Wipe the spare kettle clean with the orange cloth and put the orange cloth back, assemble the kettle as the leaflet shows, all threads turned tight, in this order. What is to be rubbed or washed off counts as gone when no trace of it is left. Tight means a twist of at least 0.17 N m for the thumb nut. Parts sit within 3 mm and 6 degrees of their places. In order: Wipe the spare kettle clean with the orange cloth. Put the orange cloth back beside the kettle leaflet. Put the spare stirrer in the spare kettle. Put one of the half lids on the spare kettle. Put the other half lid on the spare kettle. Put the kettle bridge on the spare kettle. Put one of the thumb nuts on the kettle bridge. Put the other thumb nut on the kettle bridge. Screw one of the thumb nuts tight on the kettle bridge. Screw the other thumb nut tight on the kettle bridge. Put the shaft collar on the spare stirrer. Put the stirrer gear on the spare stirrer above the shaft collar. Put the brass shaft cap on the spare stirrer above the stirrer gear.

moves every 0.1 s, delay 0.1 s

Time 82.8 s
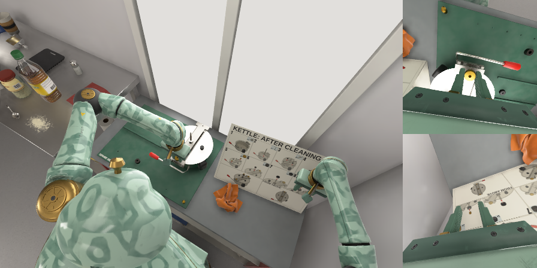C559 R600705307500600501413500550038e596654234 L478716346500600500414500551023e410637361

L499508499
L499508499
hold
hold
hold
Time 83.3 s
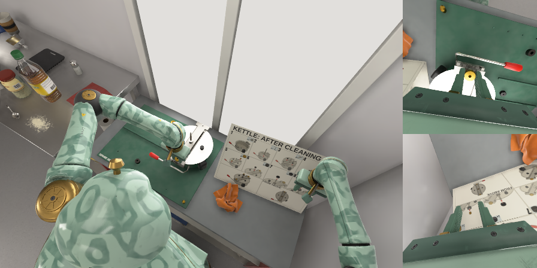C559 R600705306500600501413500550038e595654234 L478716346500600501414500551023e410637361

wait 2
L499504500
L499500500
L499498500
L499496499
hold
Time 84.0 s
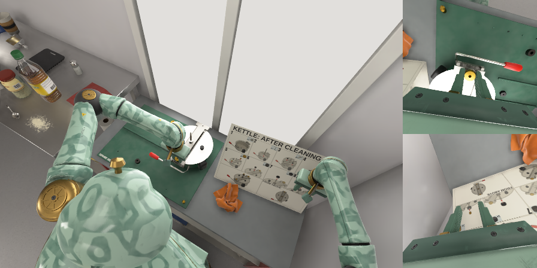C559 R600705307500600501413500550038e596654234 L478716346501600500414500551023e410637361

hold
L500499500
hold
hold
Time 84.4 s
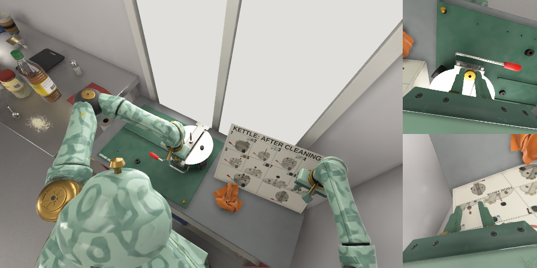C559 R600705307500600501413500550038e596654234 L478715346501600500414500551023e410637361

hold
L500503499
L499505499
L499505500
L499505500
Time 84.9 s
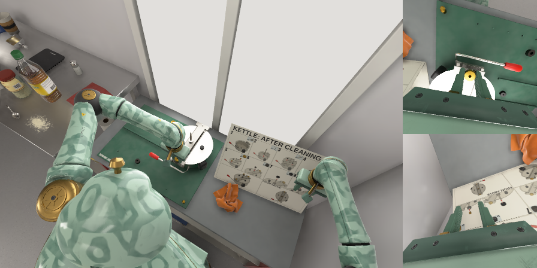C559 R600705307500600501413500550038e595654234 L478716345501600500414500551023e410637361

hold
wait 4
L499501500
L499498500
L499497500
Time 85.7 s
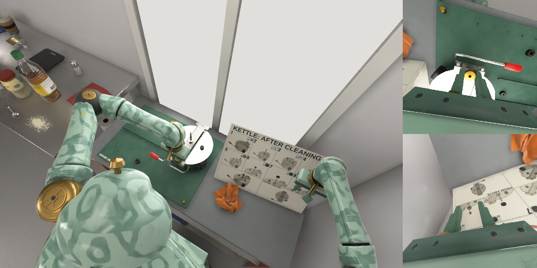C559 R600706307500600501413500550038e596654234 L478716346500600500414500551023e410637361

hold
hold
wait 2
L500502499
L500504498
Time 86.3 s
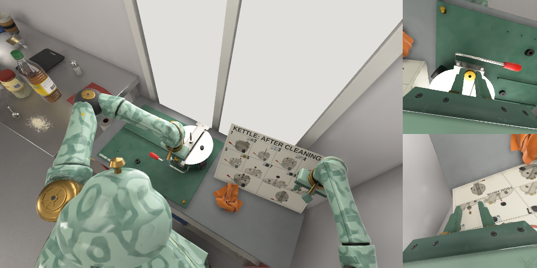C559 R600705307500600501413500550038e596654234 L477716346501600500414500551023e410637361

L500504498
L499505499
hold
L499505499
hold
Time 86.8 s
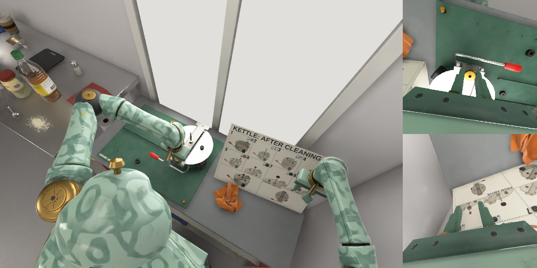C559 R600705307500600501413500550038e595654234 L478716345500600501414500551023e410637361

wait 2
L499499499
L500494499
L501488501
L502486503
L502489503
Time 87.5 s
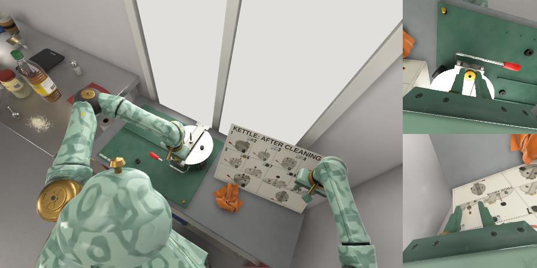C559 R600705307500600501413500550038e596654234 L478713346501600500414500551023e410635361

L500493501
hold
L500498500
L500499500
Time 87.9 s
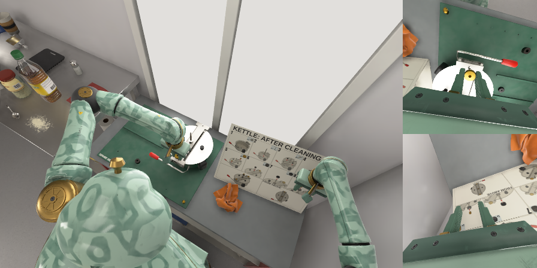C559 R600705307500600501413500550038e596654234 L478710346501600500414500551023e410634361

hold
hold
L499507498
L499513497
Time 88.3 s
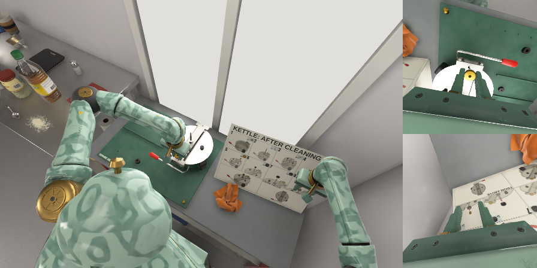C559 R600705307500600501413500550038e596654234 L478713346500600500414500551023e410634361

L499513498
L499510499
L500508500
L500506500
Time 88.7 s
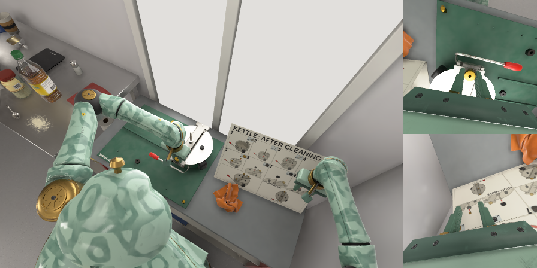C559 R600705307500600501413500550038e595654234 L478716346500600500414500551023e410637361

hold
hold
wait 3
L500501500
L500498500
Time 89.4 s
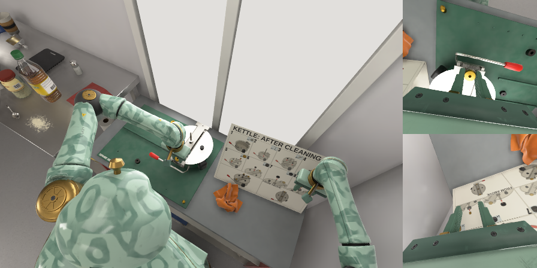C559 R600705307500600501413500550038e595654234 L478716346500600500414500551023e411637361

L499497500
L499497499
hold
hold
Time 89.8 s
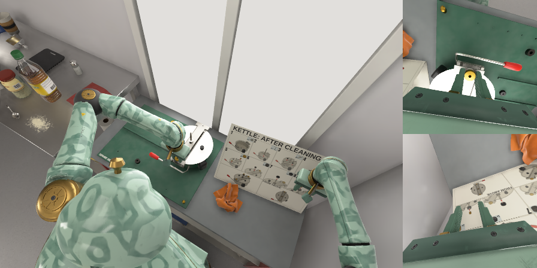C559 R600705307500600501413500550038e596654234 L478715346501600500414500551023e410637361

hold
L499502499
L498504498
L498504498
L499505499
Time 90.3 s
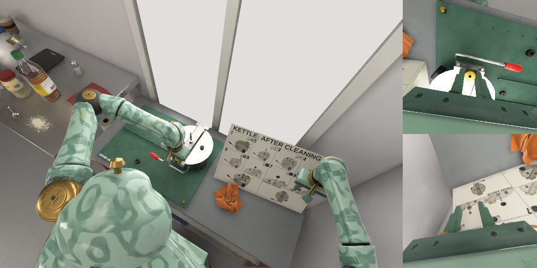C559 R600705307500600501413500550038e595654234 L478716345501600501414500551023e410637361

hold
hold
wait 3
L499501499
L499498499
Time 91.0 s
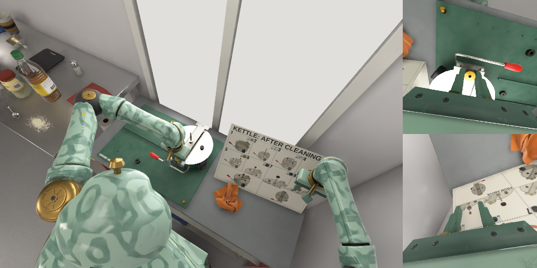C559 R600706307500600501413500550038e595654234 L478716345500600500414500551023e410637361

L499497499
hold
hold
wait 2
L500502499
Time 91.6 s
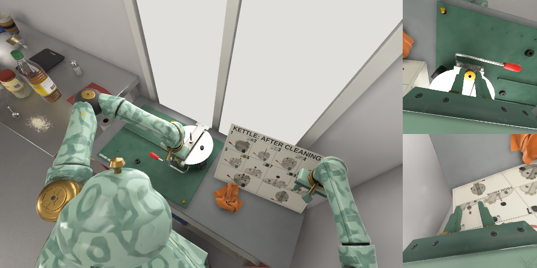C559 R600705307500600501413500550038e596654234 L477715345501600500414500551023e410637361

L501504499
L501504500
L501505500
hold
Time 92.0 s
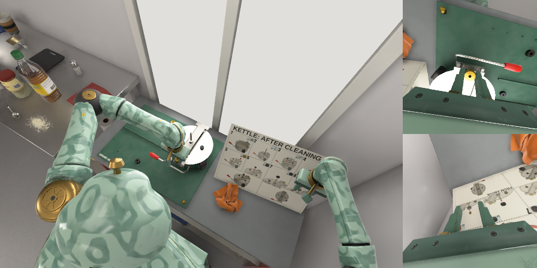C559 R600705306500600501413500550038e595654234 L478716345500600500414500551023e411637361

hold
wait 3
L500499500
L500494500
L500489502
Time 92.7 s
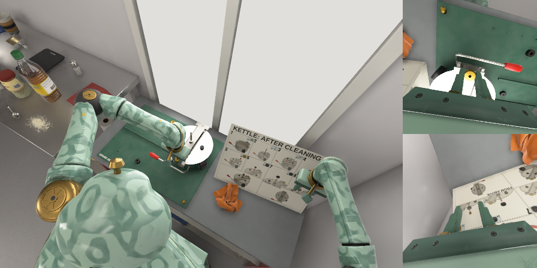C559 R600706307500600501413500550038e596654234 L478716345500600500414500551023e410637361

L501487503
L501489502
L500492501
hold
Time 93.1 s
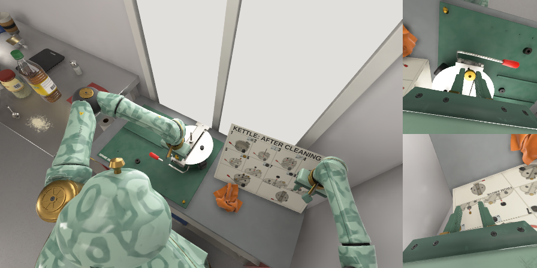C559 R600705307500600501413500550038e596654234 L478711346501600500414500551023e410634361

hold
L500499499
hold
hold
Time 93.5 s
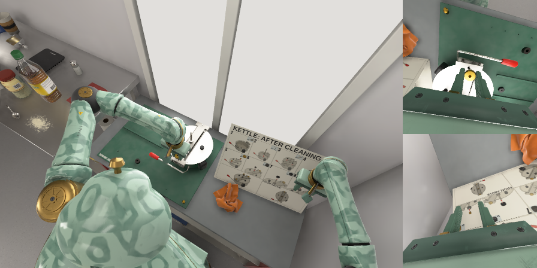C559 R600705307500600501413500550038e596654234 L478710346500600500414500551023e410634361

hold
L497506498
L496513496
L497513497
L499510498
